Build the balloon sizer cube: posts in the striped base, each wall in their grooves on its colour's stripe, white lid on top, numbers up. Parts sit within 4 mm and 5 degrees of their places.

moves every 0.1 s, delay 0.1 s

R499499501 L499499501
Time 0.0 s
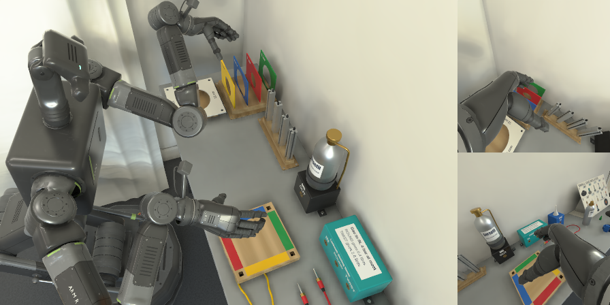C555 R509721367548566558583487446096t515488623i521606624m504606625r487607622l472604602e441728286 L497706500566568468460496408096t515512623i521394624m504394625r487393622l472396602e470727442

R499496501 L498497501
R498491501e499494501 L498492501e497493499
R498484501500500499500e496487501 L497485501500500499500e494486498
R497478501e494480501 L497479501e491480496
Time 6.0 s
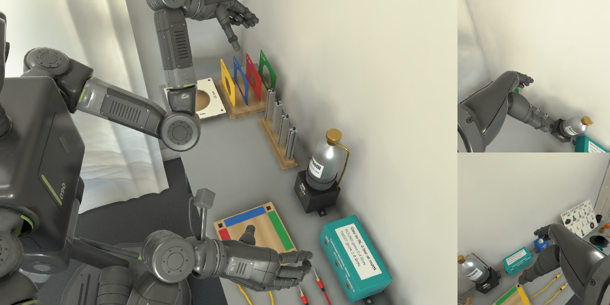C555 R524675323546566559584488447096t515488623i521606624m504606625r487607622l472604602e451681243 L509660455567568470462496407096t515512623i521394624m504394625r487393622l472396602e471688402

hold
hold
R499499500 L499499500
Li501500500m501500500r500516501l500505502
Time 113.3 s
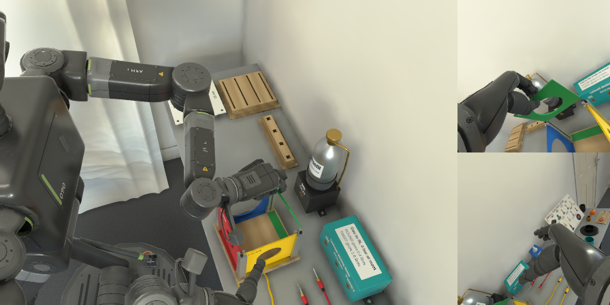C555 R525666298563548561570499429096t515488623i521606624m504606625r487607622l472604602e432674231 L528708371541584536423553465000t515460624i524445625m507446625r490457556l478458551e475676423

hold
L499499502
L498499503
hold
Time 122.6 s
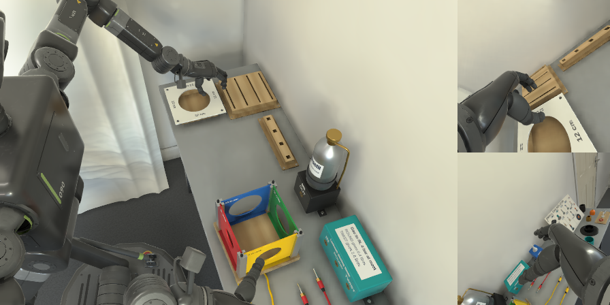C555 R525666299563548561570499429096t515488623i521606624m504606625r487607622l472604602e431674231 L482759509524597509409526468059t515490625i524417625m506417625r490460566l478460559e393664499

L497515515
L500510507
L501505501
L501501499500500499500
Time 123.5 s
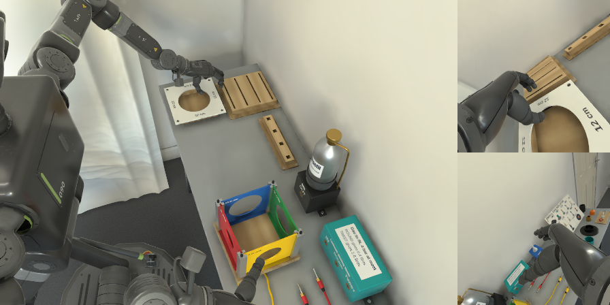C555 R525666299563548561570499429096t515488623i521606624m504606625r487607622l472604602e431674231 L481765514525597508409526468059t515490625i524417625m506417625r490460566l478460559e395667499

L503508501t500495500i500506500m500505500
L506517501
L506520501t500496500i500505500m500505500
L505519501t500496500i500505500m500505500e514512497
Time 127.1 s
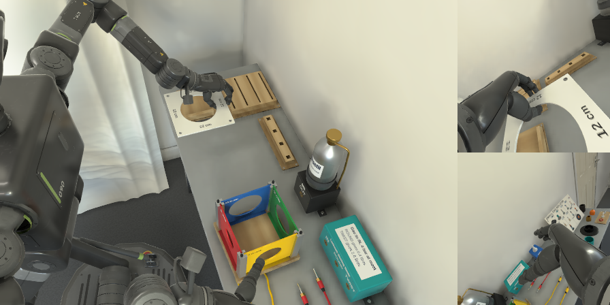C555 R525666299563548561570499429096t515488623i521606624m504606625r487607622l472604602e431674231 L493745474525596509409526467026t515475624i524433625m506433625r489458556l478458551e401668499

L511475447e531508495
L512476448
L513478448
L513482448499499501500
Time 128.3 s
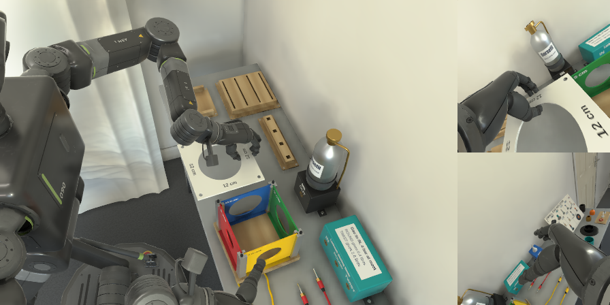C555 R525666299563548561570499429096t515488623i521606624m504606625r487607622l472604602e431674231 L514731409524597510410526464026t515475624i524433625m506433625r489458556l478458551e456683468

L523498450e531506449
L527498454e525504452
L531500460e520502456
L533502467e516500460
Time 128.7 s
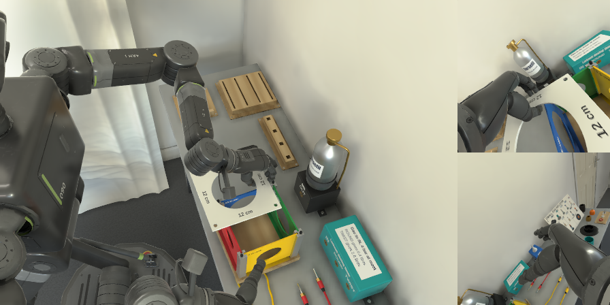C555 R525666298563548561570499429096t515488623i521606624m504606625r487607622l472604602e431674231 L525731388524597510411526463026t515475624i524433625m506433625r489458556l478458551e468684448

L530504477
L524505484
L514507492
L506506497
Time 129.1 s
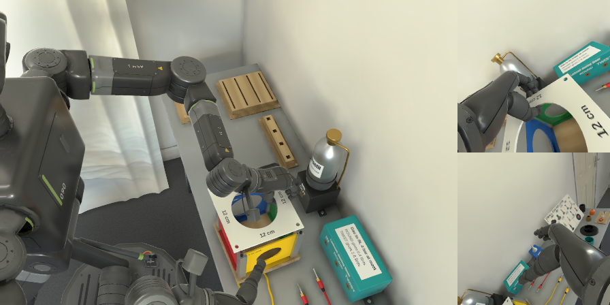C555 R525666298563548561570499429096t515488623i521606624m504606625r487607622l472604602e432674231 L537733379524597510411526463026t515475624i524433625m506433625r489458556l478458551e471685437

L501503501
L500500502500499500500
hold
L499499501
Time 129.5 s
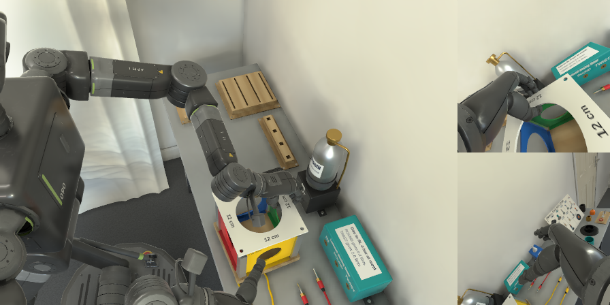C555 R525666299563548561570499429096t515488623i521606624m504606625r487607622l472604602e432674231 L538734378524597510411526463026t515475624i524433625m506433625r489458556l478458551e471686436

hold
Lt500486497i499507498r500499500l501501501
hold
hold
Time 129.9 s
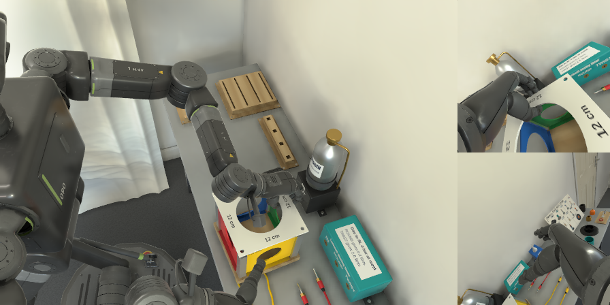C555 R525666298563548561570499429096t515488623i521606624m504606625r487607622l472604602e432674231 L538735378524597511411526463026t515475624i524433625m506433625r490457556l478458551e471686436

Ll501501501
hold
Ll501501501
hold
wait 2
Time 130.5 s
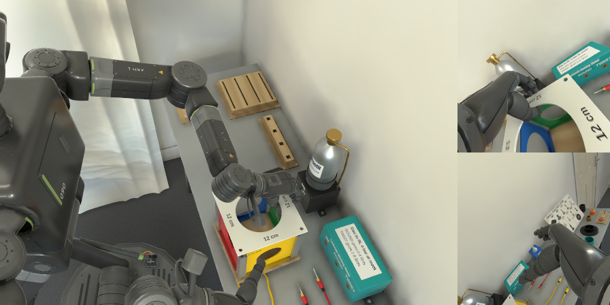C555 R525666298563548561570499429096t515488623i521606624m504606625r487607622l472604602e432674231 L538735378524597511411526463026t514475624i524434625m506433625r490457556l479460552e471686436

hold
L499503501499499499500
L499507502498498498500
L499509502
L499507502
L499507501
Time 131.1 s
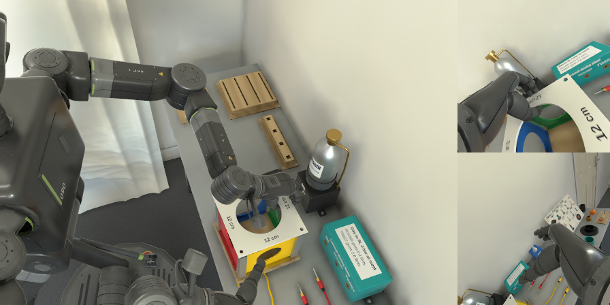C555 R525666298563548561570499429096t515488623i521606624m504606625r487607622l472604602e432674231 L538738379525596510412527460026t514475624i524434625m506433625r490457556l479460552e470688436

L499506500500500500500
L499505500
L499504501
L499503501
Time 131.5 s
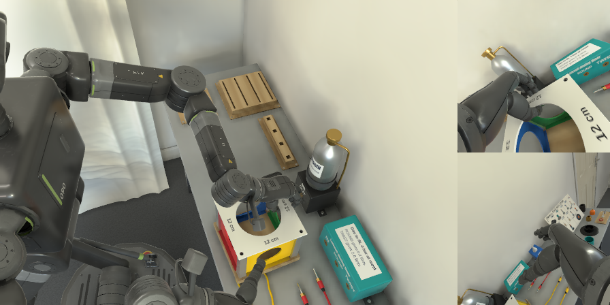C555 R525666298563548561570499429096t515488623i521606624m504606625r487607622l472604602e432674231 L538741379526596510412527461026t514475624i524434625m506433625r490457556l479460552e470690436

L499502501
hold
hold
hold
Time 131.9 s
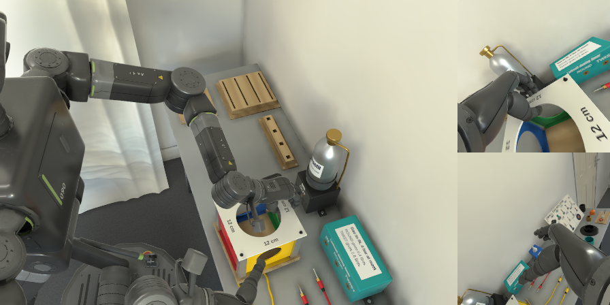C555 R525666298563548561570499429096t515488623i521606624m504606625r487607622l472604602e432674231 L538742379526596510412527461027t514475624i524434625m506433625r490457556l479460552e470690435

Lt500493499i500503499m500504499l500501501
L498498501t500499500i500501500m500501500l500500501
L498497501t500501500i500499500m500499500l500499500
L498496501t500501500i500498500m500498500l500499500
L498493500t500501500i500498500m500498500e502494499
L497490500t500502500i500497500m500497500
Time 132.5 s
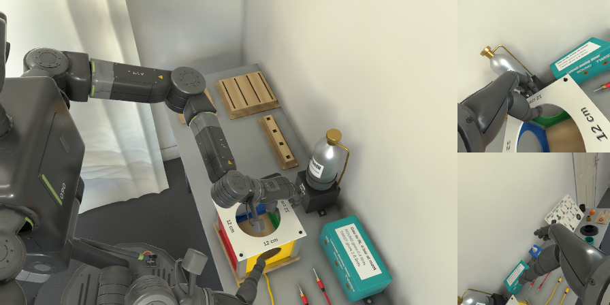C555 R525666298563548561570499429096t515488623i521606624m504606625r487607622l472604602e432674231 L538741379525596510412527461032t514478625i524431625m506431626r490457556l478459553e470689436

L494484500t500508500i500492500m500492500r500502503l501501502
L491480501t501515499i500487500m500487500r500501503l501502503
L485476502t501512499i500488500r500502506l500501502
L478475504t501506500l500500502
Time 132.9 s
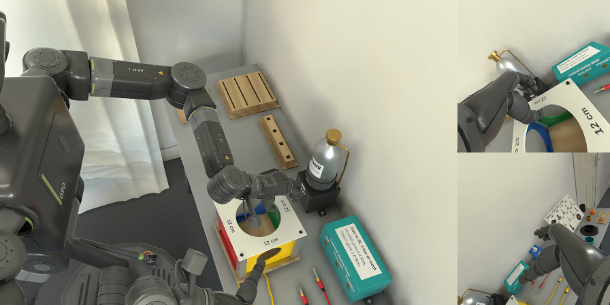C555 R525666298563548561570499429096t515488623i521606624m504606625r487607622l472604602e431674231 L535733378526596509412527461055t515490624i524419625m506419626r490458560l478461555e470686438

L470475507r500500504l501500502e499491514
L464477510t500499500r500500502l501500502e498491517
L459481513r500500502e496494518
L456482514t500499500r500500502l500500502e495497518
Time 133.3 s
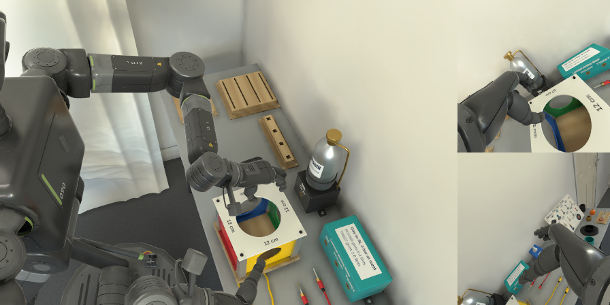C555 R525666298563548561570499429096t515488623i521606624m504606625r487607622l472604602e431674231 L521724381526596509412528461058t515490624i524417625m506417626r490459564l479461557e469683445

L456482514r500500502e495497515
L456483514l500500502e495498513
L462485512r500501501e498491510
L467488510e503476507
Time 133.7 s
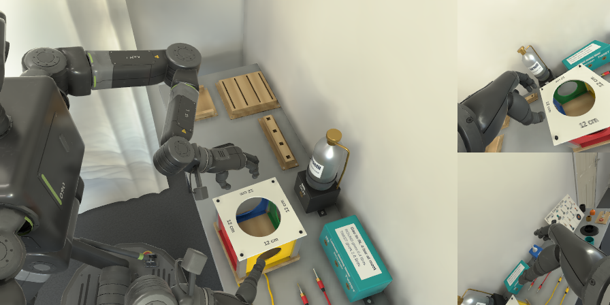C555 R525666298563548561570499429096t515488623i521606624m504606625r487607622l472604602e431674231 L504717386526596509412528461058t515490624i524417625m506417626r490459566l478461559e467682451

L476490508e506467503
L485493506e505472501
L492497503e502487500
Le501495499
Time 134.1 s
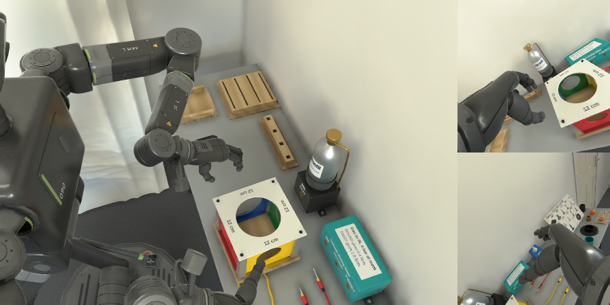C555 R525666298563548561570499429096t515488623i521606624m504606625r487607622l472604602e431674231 L497715388526596510412528461058t515490624i524417625m506417626r490460566l478461559e469671452

hold
hold
hold
hold
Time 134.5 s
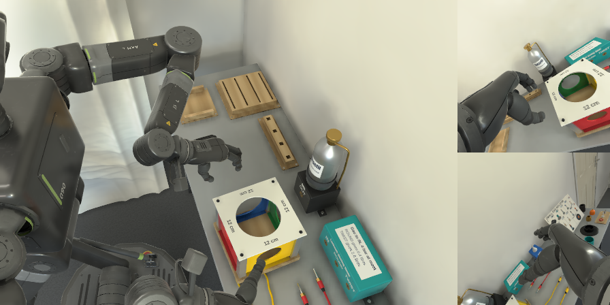C555 R525666298563548561570499429096t515488623i521606624m504606625r487607622l472604602e432674231 L497715388526596510412527461058t515490624i524417625m506417626r490460566l478461559e469671452

hold
hold
hold
hold
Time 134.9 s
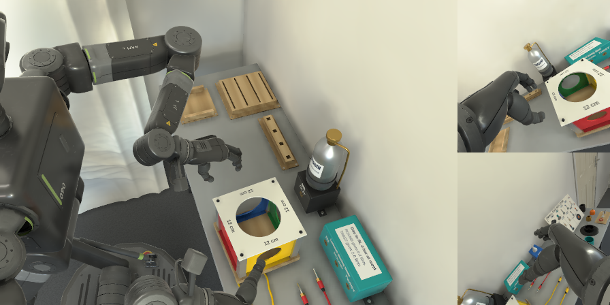C555 R525666298563548561570499429096t515488623i521606624m504606625r487607622l472604602e432674231 L497715388525596510412527461058t515490624i524417625m506417626r490460566l478461559e469671452

hold
